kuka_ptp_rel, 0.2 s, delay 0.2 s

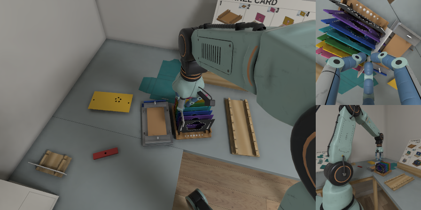R joints 21 5 106 4 59 -81, 391 -146 135, 0 -1 -100, 52 86 0, 10, tips 0 -13 146, 11 7 146, -11 7 146. Torso joints 155. Base. Camera 168 127 638, 45 -32 -83, -58 -81 0

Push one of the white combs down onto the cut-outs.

PTP_REL {A1 0.01, A2 -0.60, A3 -0.77, A4 -0.08, A5 1.34, A6 0.11}
GRIP(10.4)
